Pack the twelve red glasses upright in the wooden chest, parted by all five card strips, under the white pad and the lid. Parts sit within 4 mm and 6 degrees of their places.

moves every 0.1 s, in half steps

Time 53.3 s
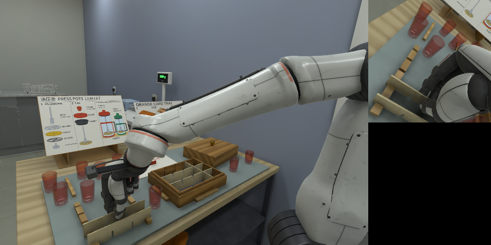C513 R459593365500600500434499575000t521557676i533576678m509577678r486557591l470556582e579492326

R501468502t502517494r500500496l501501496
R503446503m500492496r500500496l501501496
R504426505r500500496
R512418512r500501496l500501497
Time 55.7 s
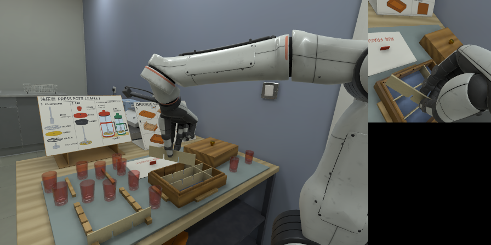C513 R494561406501600502536498593000t522557676i534576677m509576677r486560580l469560572e578492322

R540502548503536497500
R538502542504536498500
R534504540502536499500
R527506532501536497500
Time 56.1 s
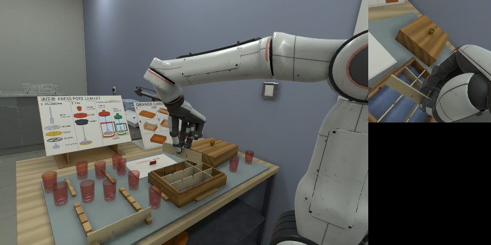C513 R502562415501600502560498580000t522557676i534576677m509576677r486560580l469560572e572491325

R523508529503536497500
R527520532504532498500
R533534536502526499500
R529554533499514498500
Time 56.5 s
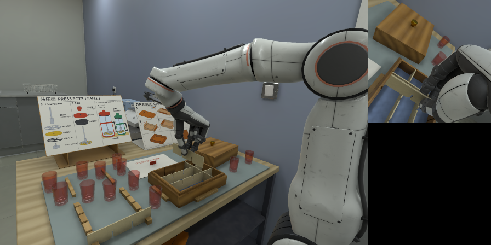C513 R508567422502600503576497565000t522557676i534576677m509576677r486560580l469560572e565491330

R524568525
R514558513502500499500
R506538504
R502518499
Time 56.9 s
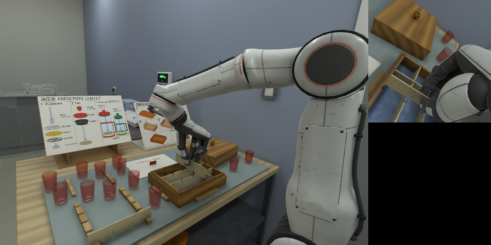C513 R511579425503600503576496564000t522557676i534576677m509576677r486560580l469560572e563491332

hold
hold
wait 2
R500504500500498500500
R498508501
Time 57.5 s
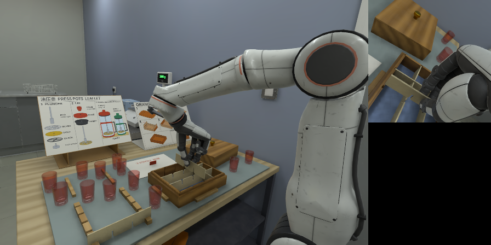C513 R511579425503600503576496565000t522557676i534576677m509576677r486560580l469560572e563491332

R500508500500498500500
R500506500
R502506499
R502508499
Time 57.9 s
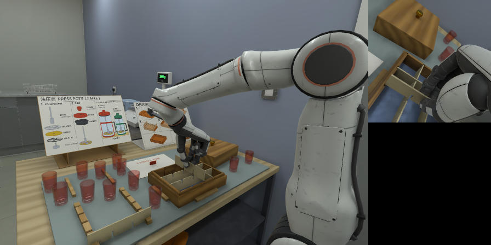C513 R510581425503600503575496566000t522557676i534576677m509576677r486560580l469560572e562491332

R502508499
R502508499
R502510499
R502510499
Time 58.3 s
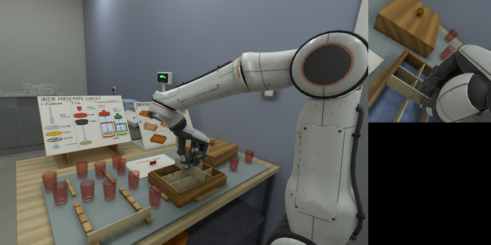C513 R510583425503600503575496566000t522557676i534576677m509576677r486560580l469560572e562491332

R500506500
hold
hold
hold
R502506499
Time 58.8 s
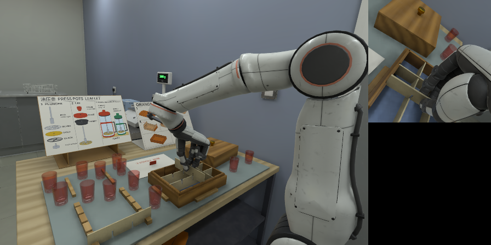C513 R510584425503600503575496566000t522557676i534576677m509576677r486560580l469560572e562491333

R502512499
R502516499
R502518499
R502518499
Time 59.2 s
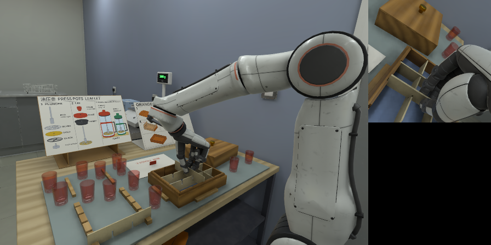C513 R510587425503600503575496566000t522557676i534576677m509576677r486560580l469560572e561491333

R502518499
R502516499
R500514500
R500512500
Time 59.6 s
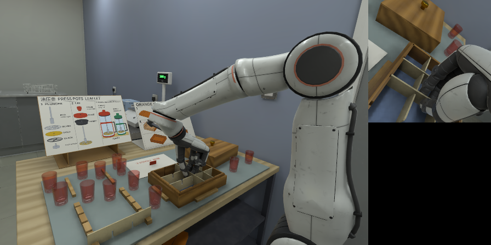C513 R510591425503600503575496566000t522557676i534576677m509576677r486560580l469560572e560491334

R502510499
hold
R502502499
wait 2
Rt501508498i499496499m499496498
R502500499t499500500i500499500m500499500
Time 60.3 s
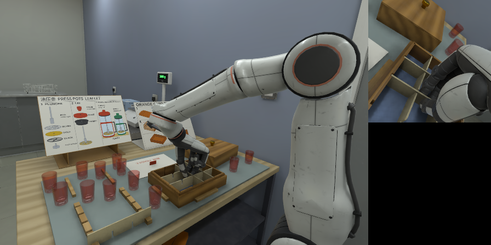C513 R510592425503600503575496566000t521557676i534577678m509577677r486560580l469560572e560491334

Rt500499500i500501500m500501500
R502500499t500499500i500502500m500502500
Rt500499500i500503500m500502500
Rt500498500i500503500m500503500
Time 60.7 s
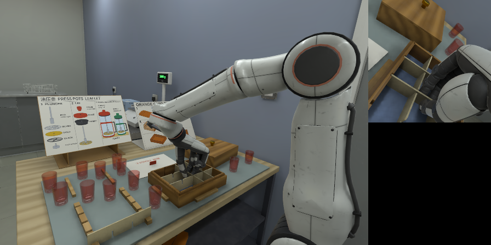C513 R510592425503600503575496566003t521555676i534579678m509579678r486560580l469560572e560491334

Rt500496500i500503500m500503500
Rm500504500r500499502l501498503
Rt500497500i500502500r500499505l500498504
R502496499i500502500r500496507l501497508
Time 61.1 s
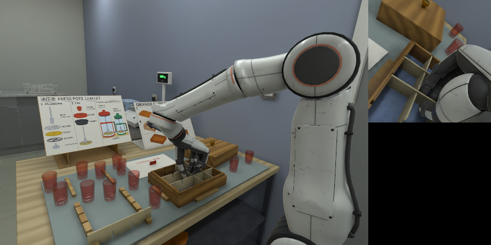C513 R510592425503600503575496566011t521551676i534582678m509583678r486559584l469558576e560491334

R502484499r500498509l500499505
R500468500t500499500l500500504
R499446498r500501505l500500502
R497428493r500500503l501500502
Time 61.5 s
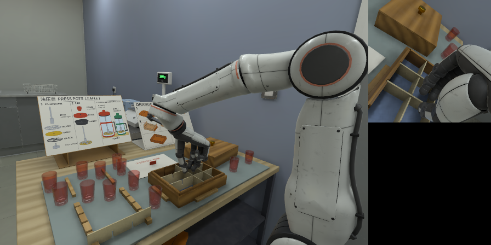C513 R510583424503600503575496566012t521550676i534583678m509583678r486557592l469557582e562491333

R488422481l501500502
R478428470500498500500l501500502
R479452466497488499500l500499502
R479472467497478499500l500499501
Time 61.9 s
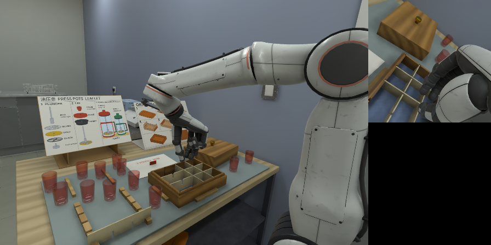C513 R506570418503600503571496570012t521550676i534583678m509583678r486557593l470556584e566491329

R481486471498470501500
R481490471498466501500
R478494464498464501500
R473494457498464501500
